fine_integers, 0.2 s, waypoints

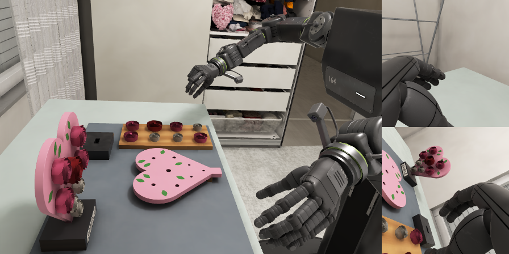R 474 -237 158, 59 16 -79, 48 71 51, 44, tips 13 11 104, 20 68 105, 5 68 105, -8 34 56, -18 33 51. L 485 358 213, 78 -15 -61, -38 -88 -27, 81, tips 13 10 103, 18 -89 104, 3 -90 105, -11 -90 102, -24 -88 86. Base. Camera 653 646 480, -18 -88 -44, -98 16 8
47357,-23665,15753,8902,23939,5097,4442,1264,1076,10431,1960,6772,10506,529,6786,10478,-832,3379,5596,-1795,3282,5055,48452,35813,21274,-26601,7342,-13437,8060,1264,1030,10332,1775,-8901,10426,332,-8950,10525,-1056,-9013,10209,-2367,-8788,8574,0,0,0

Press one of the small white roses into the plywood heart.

50093,-21442,15195,13700,24522,5808,4451,1279,1013,10427,1958,6776,10504,528,6802,10481,-830,3355,5519,-1774,3284,5063,48487,35792,21258,-26583,7405,-13562,8060,1263,1028,10332,1775,-8898,10428,332,-8947,10526,-1057,-9014,10208,-2367,-8787,8575,17,-28,2
